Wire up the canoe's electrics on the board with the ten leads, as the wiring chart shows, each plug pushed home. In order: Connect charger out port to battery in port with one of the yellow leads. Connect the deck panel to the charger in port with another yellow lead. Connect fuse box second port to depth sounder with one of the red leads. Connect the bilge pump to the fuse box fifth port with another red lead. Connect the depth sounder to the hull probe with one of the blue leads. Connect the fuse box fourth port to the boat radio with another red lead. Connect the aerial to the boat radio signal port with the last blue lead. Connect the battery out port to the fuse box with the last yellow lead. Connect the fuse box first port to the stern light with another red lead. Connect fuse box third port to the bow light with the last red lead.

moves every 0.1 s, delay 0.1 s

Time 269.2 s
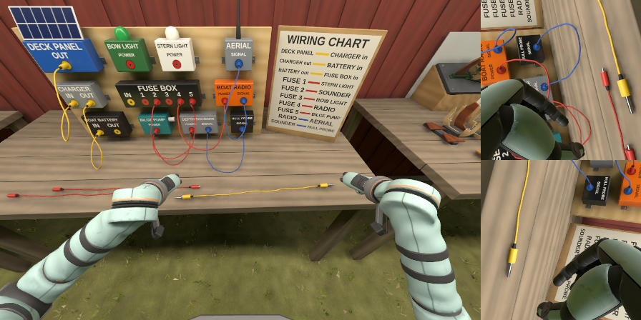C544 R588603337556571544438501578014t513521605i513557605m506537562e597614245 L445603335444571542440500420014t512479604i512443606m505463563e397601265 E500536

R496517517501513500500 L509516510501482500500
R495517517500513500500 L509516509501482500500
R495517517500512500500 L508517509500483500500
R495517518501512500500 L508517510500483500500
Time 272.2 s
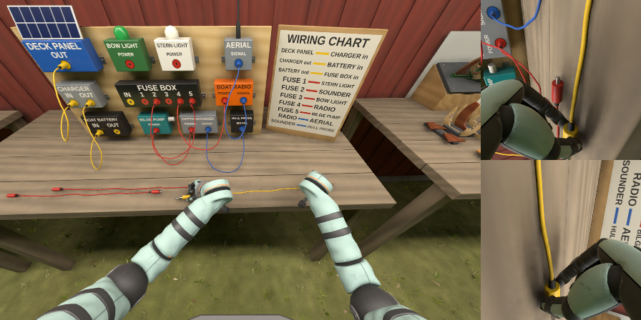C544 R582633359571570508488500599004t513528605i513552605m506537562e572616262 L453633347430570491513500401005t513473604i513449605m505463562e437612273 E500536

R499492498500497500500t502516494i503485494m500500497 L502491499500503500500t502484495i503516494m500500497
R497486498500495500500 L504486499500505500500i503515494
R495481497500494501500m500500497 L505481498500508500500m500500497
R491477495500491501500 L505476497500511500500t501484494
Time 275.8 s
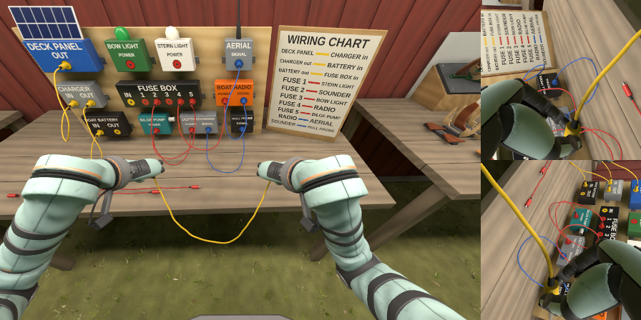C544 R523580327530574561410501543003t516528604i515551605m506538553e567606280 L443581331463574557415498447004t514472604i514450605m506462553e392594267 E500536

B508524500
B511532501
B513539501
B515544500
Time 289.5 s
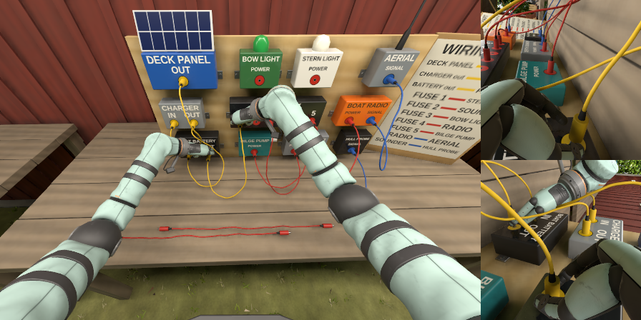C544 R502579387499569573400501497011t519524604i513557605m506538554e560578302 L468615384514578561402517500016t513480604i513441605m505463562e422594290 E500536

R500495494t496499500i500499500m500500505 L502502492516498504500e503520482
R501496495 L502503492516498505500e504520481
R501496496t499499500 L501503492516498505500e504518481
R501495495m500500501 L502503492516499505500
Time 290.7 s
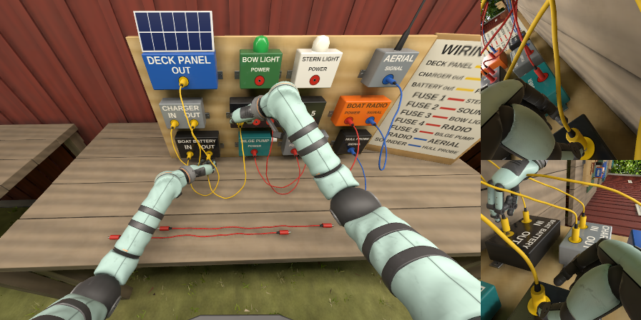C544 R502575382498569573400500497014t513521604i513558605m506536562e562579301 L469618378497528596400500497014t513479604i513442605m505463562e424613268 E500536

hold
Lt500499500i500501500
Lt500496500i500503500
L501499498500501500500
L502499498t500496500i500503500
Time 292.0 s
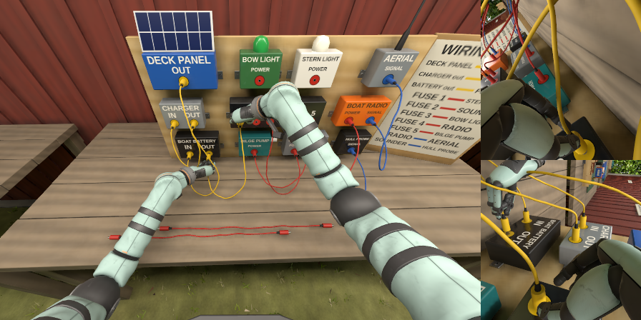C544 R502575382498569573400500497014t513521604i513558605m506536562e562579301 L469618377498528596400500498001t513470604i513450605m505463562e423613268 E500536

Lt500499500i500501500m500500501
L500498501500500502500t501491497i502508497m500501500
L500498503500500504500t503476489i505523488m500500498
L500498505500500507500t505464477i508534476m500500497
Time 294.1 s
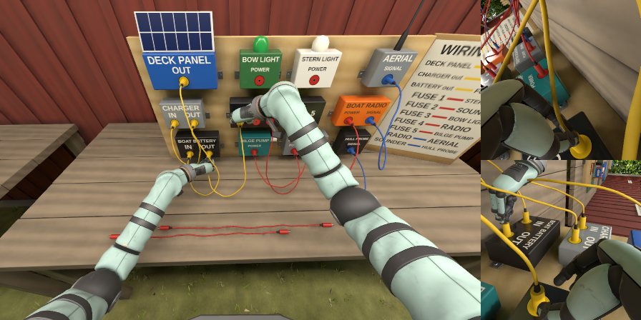C544 R502575383498569573400500497014t513521604i513558605m506536562e562579302 L469618381498528596400501498000t513468604i514455604m505462553e423611272 E500536

L499499508500499503500
L498499508500499493500
L498499508500500486500t501483493i503515493
L498500508500500486500t501482493i503516493
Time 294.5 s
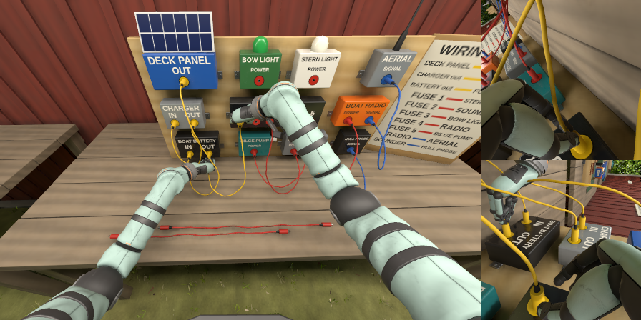C544 R502575383498569573400500497014t513521604i513558605m506536562e562579303 L469618382497528596400496498000t514468604i514455604m505462553e423611273 E500536

L497499508501499490500t501481492
L498499508500499494500t501480491i503517492
L498499508
Lt502480492
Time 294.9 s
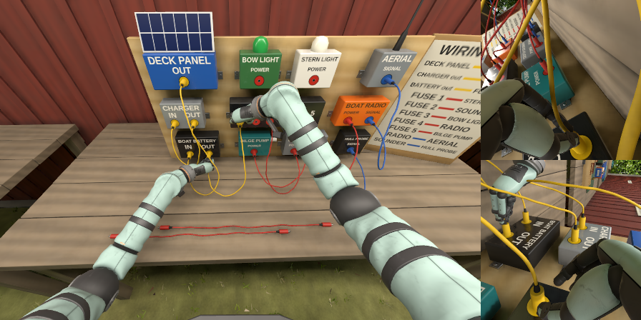C544 R502575383498569573400500497014t513521604i513558605m506536562e562579303 L469618382502528596401512498000t514468604i514456604m505462553e422611272 E500536

Lt501481492i502516492
hold
L498500507t500488495i501509496m500501502
L498500506t499501499i499497500m500502506
L499500504t499510500i498488501m500500506
L500499502t499511501i498486502m500500507
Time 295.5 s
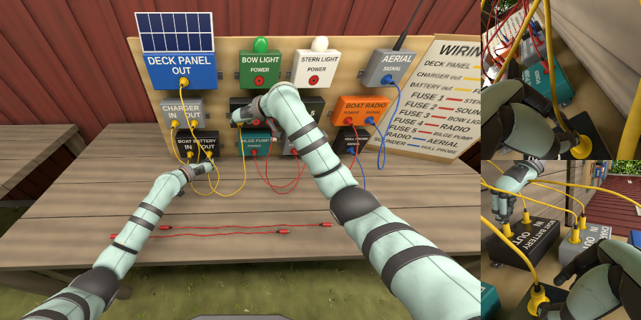C544 R502575383498569573400500497014t513521604i513558605m506536562e562579303 L469618382502528596401512498000t514469604i515455604m505463555e422611272 E500536

L500498500t499510501i497485502m500500505
L501498498501500501500t499504500i497487502
L502497495501500504500t500501500i499498500
L502496496500500507500
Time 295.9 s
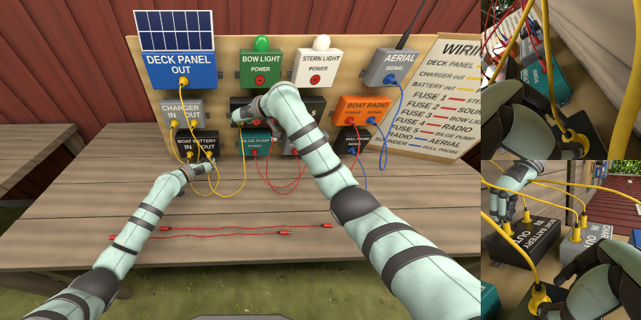C544 R502575382498569572400500497014t513521604i513558605m506536562e562579301 L469618381501528596401512498015t513479604i512440605m505463562e422611270 E500536

L501497498499500508500
L500498499500500507500i500502500
L500498499500500504500
hold
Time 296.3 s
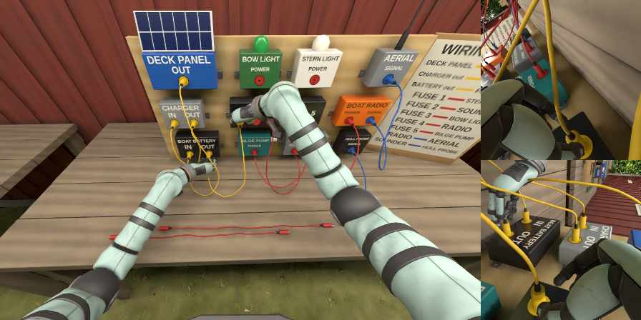C544 R502575382498569573400500497014t513521604i513558605m506536562e562579302 L469618381498528596400501498014t513479604i512441605m505463562e422611271 E500536

hold
hold
hold
R502496493500501500500 L500496494500499500500
R503493486500502500500 L499493487499498500500
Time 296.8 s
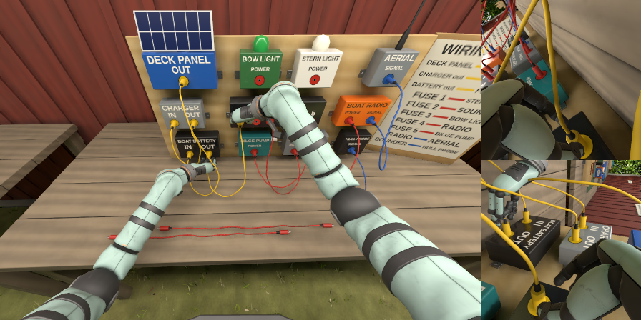C544 R502575382498569573400500497014t513521604i513558605m506536562e562579301 L469618380498528596400500498014t513479604i512442605m505463562e422611271 E500536

R505489476500503500500 L498489476498497499500
R506486468500505500500 L497484467497495498500e509515474
R508484460500507500500 L496481460496493498500e514517469
R509484455499509500500 L494478456495492498500e513516468
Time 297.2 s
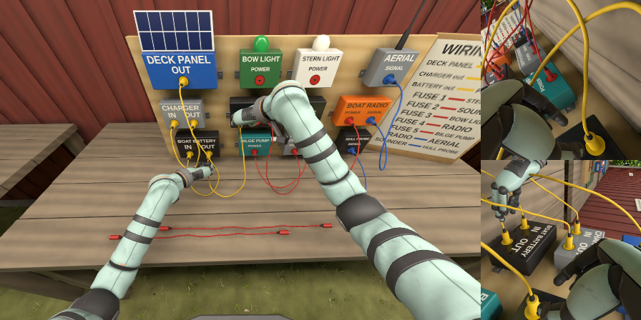C544 R504570371503568573400500504014t513521604i513558605m506536562e566582299 L468613369493532595400502492014t513479604i512442605m505463562e424616262 E500536

R510487453499510500500 L493476454494491498500e506511472
R510489454499511500500e506508494 L493476455494490497500e499507477
R509492454499512500500 L493475455494489497500e498504481
R510495455499512500500 L491474456493489497500e496502487
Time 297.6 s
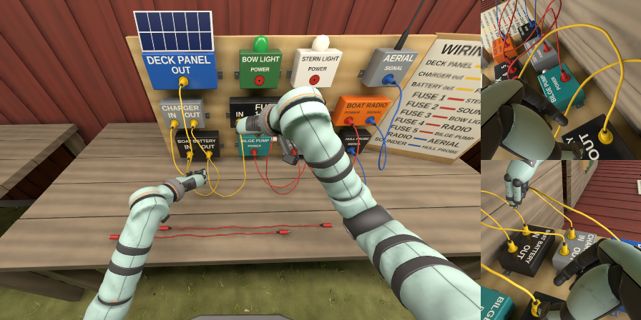C544 R508565351514569571402500519014t513521604i513558605m506536562e570586297 L464603349481540589403504478014t513479604i512442605m505463562e426621249 E500536

R513499460499513500500 L488476461493489497500e501502492
R517504467499513500500 L484481468493489497500e499501497
R524511478499512500500 L476487479493489497500e489497502
R530518488498512500500 L469492489493489497500
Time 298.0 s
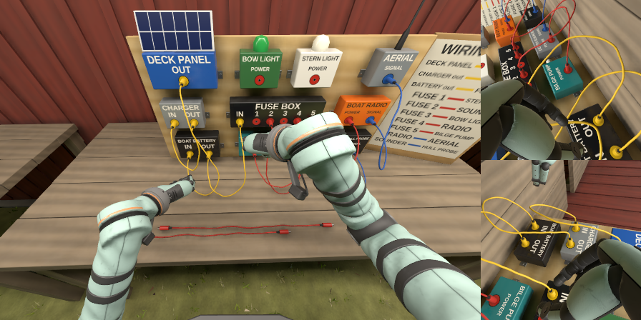C544 R515566335526569568407499537014t513521604i513558605m506536562e572588295 L457595334469551581408505461014t513479604i512442605m505463562e425622245 E500536

R536524496498512500500 L462497498493490497500
R539528502499511500500 L458501504493490498500
R540529504500511500500 L456502506494490498500
R540529504500511499500 L456502506494490498500e487494504
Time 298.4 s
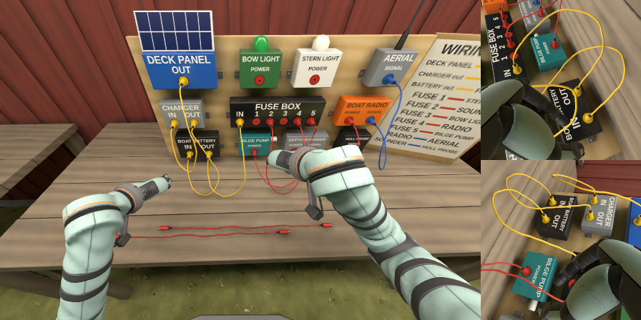C544 R532578334537570561415499552014t513521604i513558605m506536562e583596286 L439595333460560569415504447014t513479604i512442605m505463562e419620246 E500536

R540529504499511499500 L456503506494490498500e488494506
R540529504499511500500 L457502506494490498500e486493506
R536526504500510500500 L461502506495491498500e487493507
R530521504500508500500 L467501505496492498500e490494506
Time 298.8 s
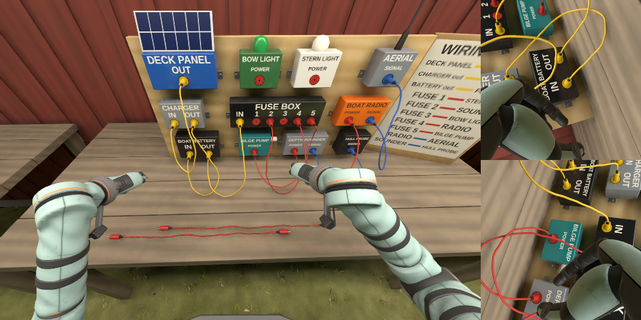C544 R549591336546571554425500566014t513521604i513558605m506536562e596602271 L419597336453567557424501435014t513479604i512442605m505463562e413618248 E500536

R521515502500506500500 L476501503497494499500e493496505
R513509501500504500500 L485499501498497500500
R506504500 L493499500499498500500
hold
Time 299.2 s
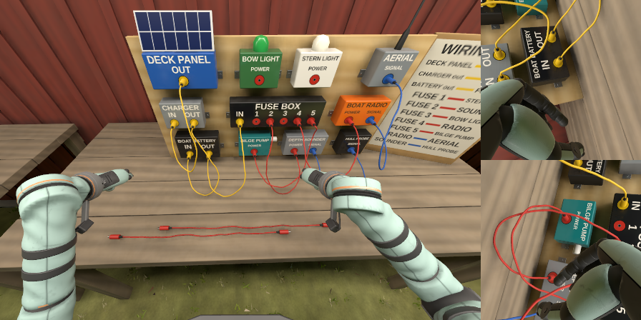C544 R558598337550571550430500571014t513521604i513558605m506536562e602603262 L410598338450571550429500430014t513479604i512442605m505463562e409615249 E500536

L501499499500500500500
hold
L500498499
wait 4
B496501500
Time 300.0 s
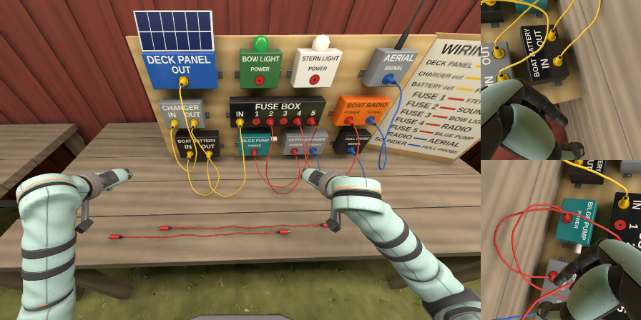C544 R558598337550571550430500571014t513521604i513558605m506536562e602603262 L410598338450571550429500430014t513479604i512442605m505463562e409615250 E500536

B485503500
R499497497 B470505500
B457507500
B449508500
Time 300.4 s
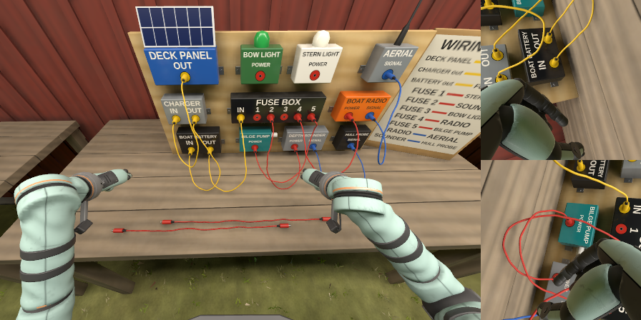C544 R558598335550571549430500571014t513521604i513558605m506536562e602603262 L410598336450571550429499430014t513479604i512442605m505463562e408615249 E500536

B446509500
B449509500
B457507500
B469505500
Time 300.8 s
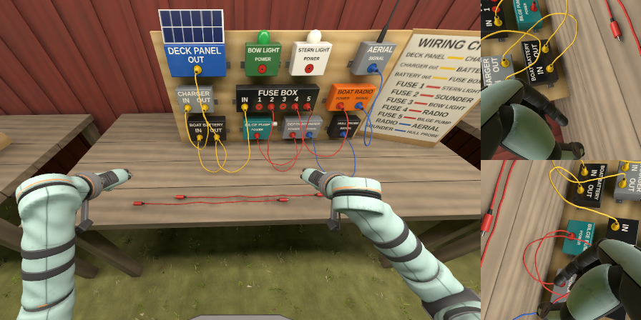C544 R558597338550571550430500571014t513521604i513558605m506536562e603603267 L410597338450571551429500430014t513479604i512442605m505463562e409616254 E500536

B485503500
hold
hold
R501501503
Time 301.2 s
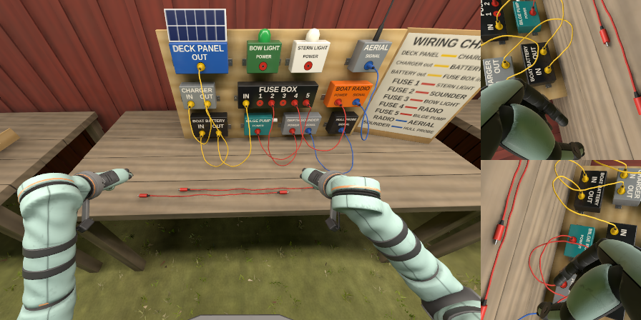C544 R558598338550571550430500571014t513521604i513558605m506536562e602603263 L410598338450571550429500430014t513479604i512442605m505463562e409615251 E500536

hold
hold
hold
hold
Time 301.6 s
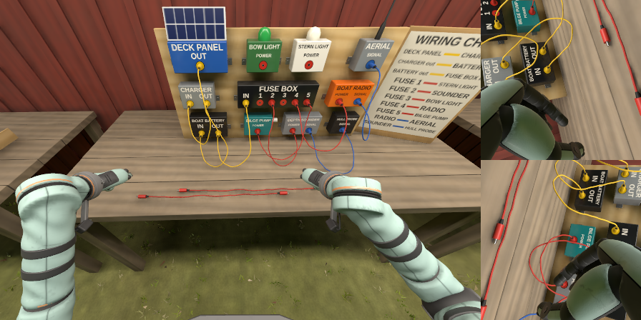C544 R558598337550571550430500571014t513521604i513558605m506536562e602603263 L410598338450571550429500430014t513479604i512442605m505463562e409615250 E500536

hold
R498502501500502500500 L500501501500498500500i500501500
R496504502500505500500t500507499i501493499m499500499 L501504501500495500500t500494499i501506499m500500499
R494508504500509500500t499501500i500499500m499500500 L501509502500492500500t500499500i500501500m499500500
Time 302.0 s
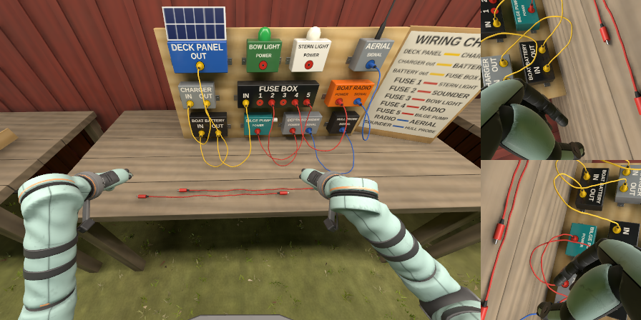C544 R557599337551571548432500573013t513521604i513558605m506536562e601604262 L410599338449571549431500428013t513479604i513443605m505463562e409615250 E500536

R491513506500512500500t500508498i501492498m500500499 L501513505500489500500t500493499i501507499m500500499
R488517509500515500500t500498501i500502501m500500501 L501517507500485500500t500502501i500498501m500500501
R486519511500517500500i499502501 L502519508500483500500
R485520511500518500500i499504501 L502520508500483500500
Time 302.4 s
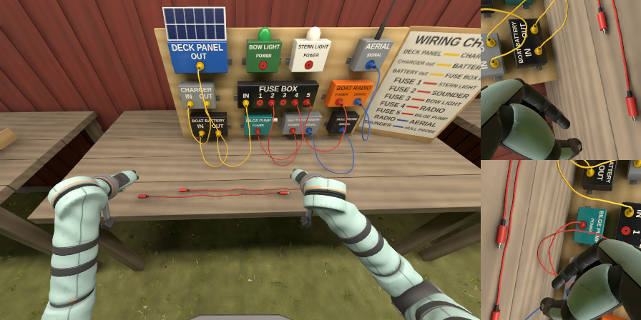C544 R553606341560571537448500585007t513525604i513554605m505536562e591608266 L410606341441571538446500416008t513476604i513446605m505464562e416618250 E500536

R485521510500518500500 L502520508500483500500
R485520510501517500500 L502520508501482501500e516502505
R486520511501517500500 L502520508501482501500e508500507
R487520511500518500500 L502520508500483500500e503498509
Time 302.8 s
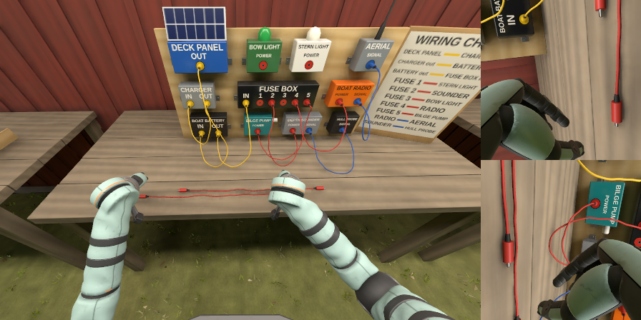C544 R547615346568571519473500596011t513522605i513556605m505536563e575612269 L411615344433571521470500405012t513478605i513444606m505464563e424620251 E500536

R487520510500517500500 L502520508500484500500e503497511
R489519508500514500500 L501519507500486500500e505498510
R491519506500511500500 L501518505500489500500e503498508
R495517504501507500500 L501516503500493500500e501499504
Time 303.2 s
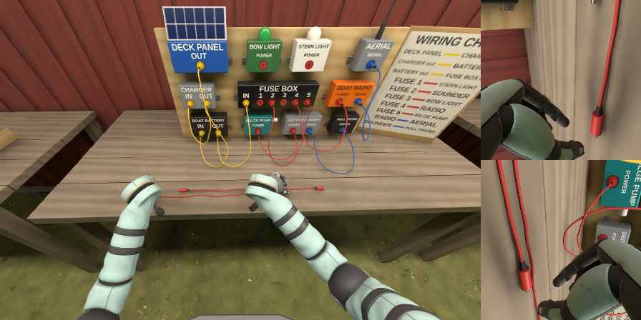C544 R542625349571571502497501600011t513522605i513556605m505536563e562612272 L411625347430571505493499400012t513478605i513444606m505464563e426619255 E500536

R498515501501504500500 L501514501500496500500
R499513500500501501500 L501513500
R500511499 L501510499
R501507499 L500507499
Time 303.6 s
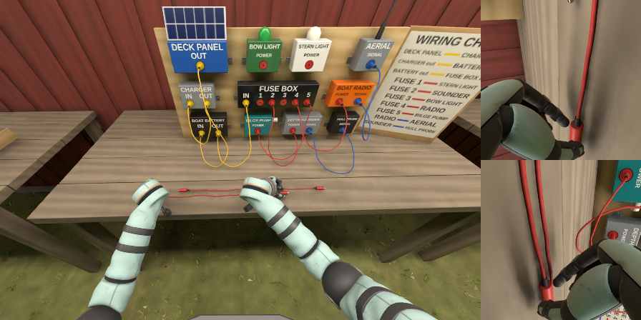C544 R541632350571571498502500600011t513522605i513556605m505536563e558612273 L411632348429571501498499400012t513478605i513444606m505464563e427619256 E500536

R501504499500500500500 L500503499
L500501499
hold
Rt501499500 L500501500500500500500
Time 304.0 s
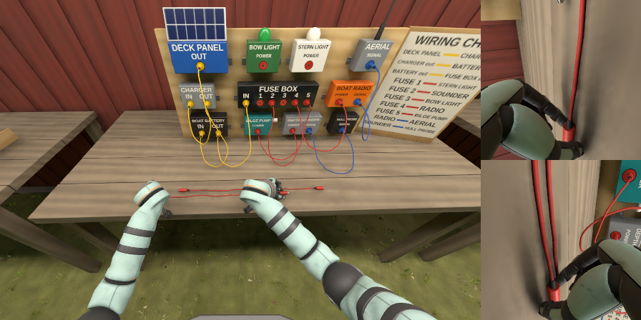C544 R541633351571571499502500600011t512523605i512557605m505536563e558612274 L411633348429571501498500400012t512478605i513444606m505464563e426620256 E500536

Li500500499
Rt501504500i500497500 Lt501496500i500504500
R500500501t501505500i501494500 L500500500t501493500i501505500
R500499501t501506500 L501498501
Rt501506500i501493500 Lt501493500i501507500
Rt501505500i501493500 Lt501494500i501507500
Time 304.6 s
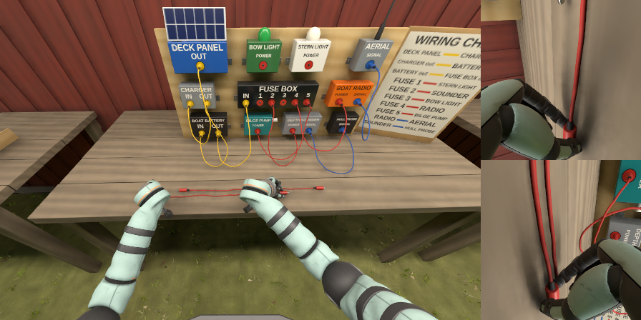C544 R541633351571571499502500600006t512526605i512555606m505536563e558611274 L411633349429571501498500400006t512473605i513446606m505463563e426619256 E500536

R500499499t500505500i501492500 Lt500498499i500503499
Rt500504499i501492498m500500499 Lt501491496i502510496m500500498
Rt501511496i502485494m500500498 Lt502484494i503517493m500500497
Rt502518492i504479490m500500497 Lt502479492i504521491
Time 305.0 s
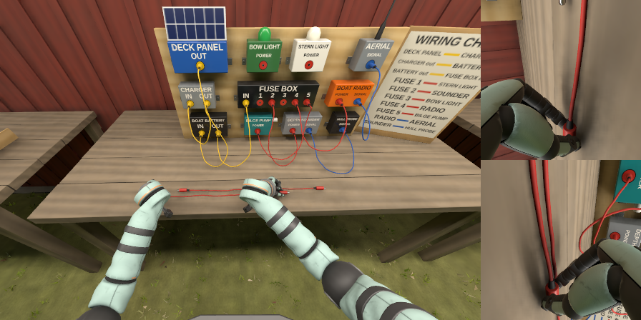C544 R540633351571571499502500600002t512529605i513552607m505536563e558611274 L411633349429571501498500400003t512471605i513449606m505463563e427619256 E500536

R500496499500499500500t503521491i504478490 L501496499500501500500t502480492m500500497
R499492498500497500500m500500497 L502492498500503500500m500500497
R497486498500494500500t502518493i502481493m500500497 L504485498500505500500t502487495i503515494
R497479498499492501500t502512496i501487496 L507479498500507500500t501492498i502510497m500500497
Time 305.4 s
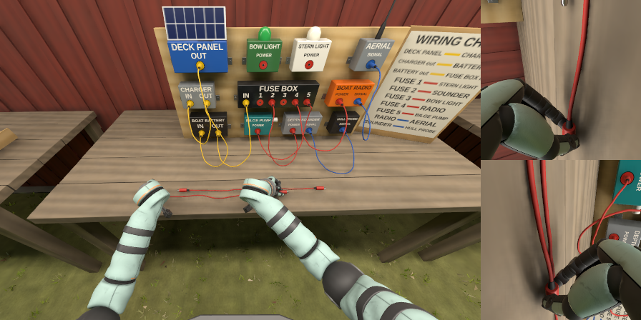C544 R540632351571571500500500600001t512530604i515550606m505536560e559611273 L412632348429571503496500400001t512470604i513449605m505463559e426619255 E500536

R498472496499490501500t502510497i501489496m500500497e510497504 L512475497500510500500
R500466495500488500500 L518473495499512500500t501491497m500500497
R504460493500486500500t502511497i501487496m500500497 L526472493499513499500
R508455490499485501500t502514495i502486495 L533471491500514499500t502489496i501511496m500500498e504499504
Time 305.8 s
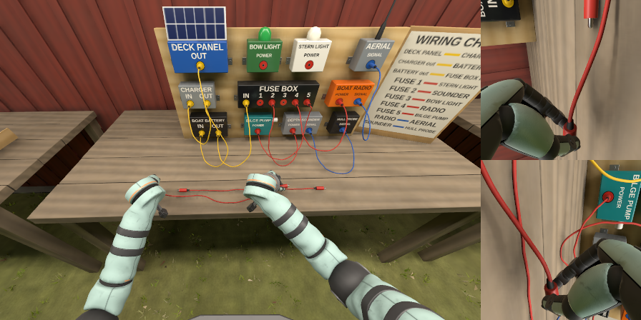C544 R539620350569571510485501599001t512529605i514551606m505536556e563611274 L417622347431571512482499402002t512471605i514449606m505463556e426619255 E500536

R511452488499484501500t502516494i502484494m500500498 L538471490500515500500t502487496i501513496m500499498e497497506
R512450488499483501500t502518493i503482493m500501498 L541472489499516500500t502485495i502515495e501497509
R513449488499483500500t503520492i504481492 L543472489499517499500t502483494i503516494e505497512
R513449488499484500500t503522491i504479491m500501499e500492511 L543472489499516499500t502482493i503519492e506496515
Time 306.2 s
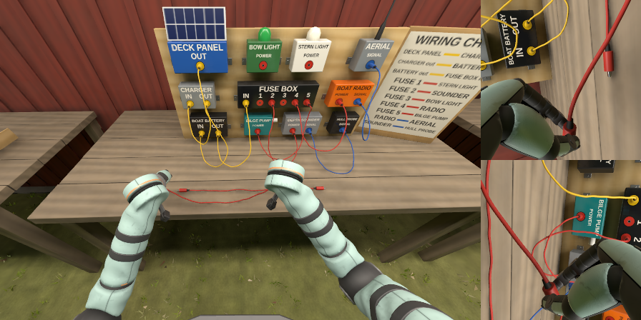C544 R543600346563573526460501592001t513530605i513550606m505537554e568610275 L433610344436571527460499408002t512470604i513449606m506462553e427619257 E500536

R513449488499484501500t503521491e500487516 L542472489499516499500t503480492i504520491e506493518
R513450488499484501500i501478490e498484520 L541472489499516499500e507492520
R511455489499486500500i503479491e495483521 L537475490499514499500e505491521
R509461491499488500500e496481521 L532479491499512499500e501490521
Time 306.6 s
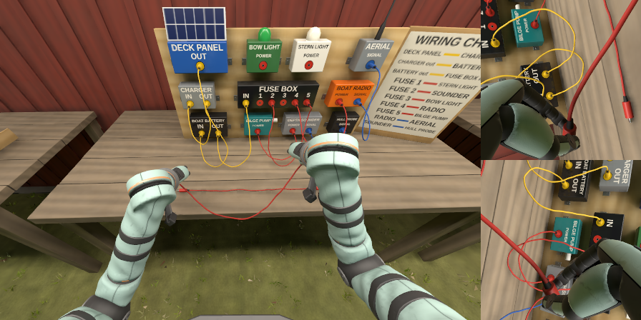C544 R548579341554574541438502579001t512530604i514550606m505538553e568605281 L452598340445572542438498421002t512470604i513450605m506462553e430616264 E500536

R509461492500488500500e537466525 L530480492499512499500e502489521
R511456490500486500500e575446524 L535477491499514499500e507487524
R514453487498485501500t504519493i504481492e575437516 L540473490499515499500e506482528
R514456487498486502500t504521492i504479491e553445506 L538475490500514499500t502481493i503517493e506481527
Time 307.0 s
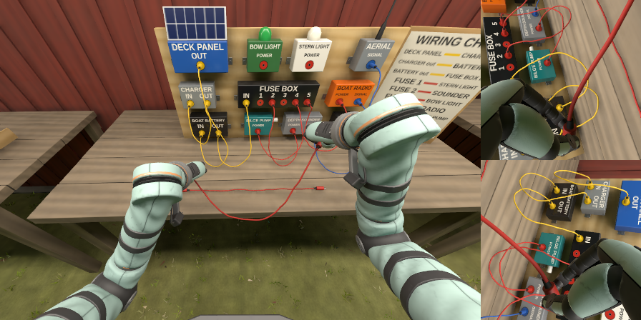C544 R552561338545573551424502565001t513530604i513550606m505538553e583590291 L467589336455573551424498435002t512470604i513450605m506462553e432611273 E500536

R510462489499487502500e536458500 L530479491500512499500t503480492i504519492e505483523
R505472493499490501500t502521491e523471498 L520485493499508499500e501485518
R503481496499494501500e514482497 L511490496499505499500e500489511
Rt501518493i503482493e506492498 L505495498t502482493i503517493
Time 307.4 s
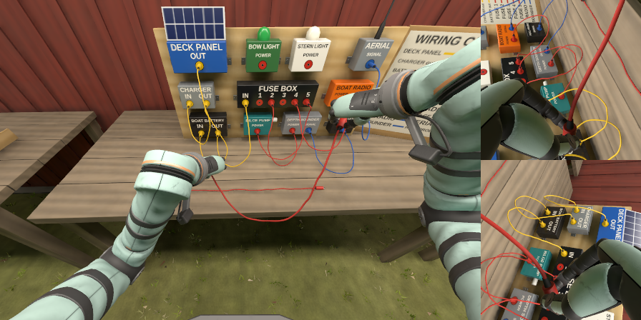C544 R556545334534575557413502549001t514530605i513550606m505538553e601570292 L480581333464574558414498449002t512470604i513450605m506462553e434604284 E500536

Rt501512496i502488496 Lt502488496i502511496
R499498499t501510497i502490497 Lt502490497i502509497
hold
Lt501491497
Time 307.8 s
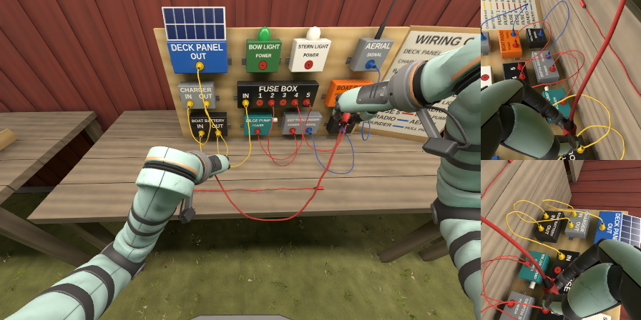C544 R556543334532576557412502547002t514529605i513551606m505538553e603567291 L482580332466574558413498451003t513471604i513449606m506462553e435603284 E500536

Ri501489496
L498498499
L497498499
hold
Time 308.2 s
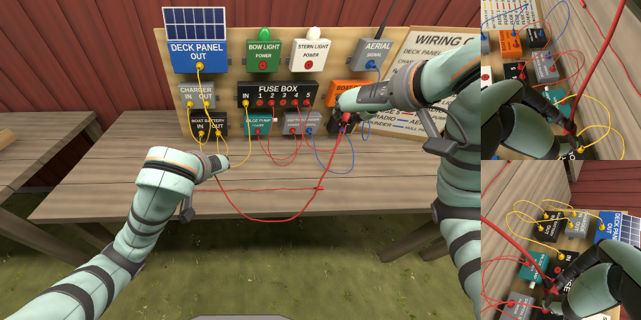C544 R556543334532576557412502547002t514529605i513550606m505538553e603567291 L482580333466574558413499451003t513471604i514449606m506462553e435603285 E500536

hold
R499498498
B503498500
B513491500
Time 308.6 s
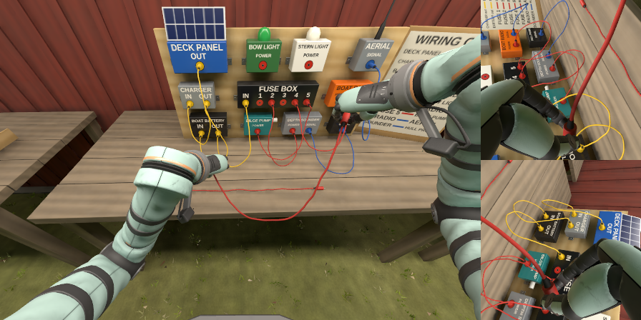C544 R556543334532576557412502548002t514529605i513550606m505538553e603567291 L481580333466574558413499451003t513471604i514449606m506462553e434603284 E500536

B525483500
B535476501
B542471501
Rt500511496 B547467500
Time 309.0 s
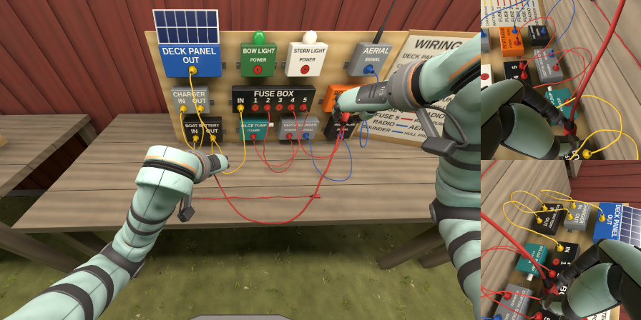C544 R557543335532575557412502548002t514529605i513550606m505538553e602568290 L482580333466574558413499451003t513471604i514449606m506462553e434603284 E500536

B548467500
B544469500
B537474500
Lt502490497 B528481501
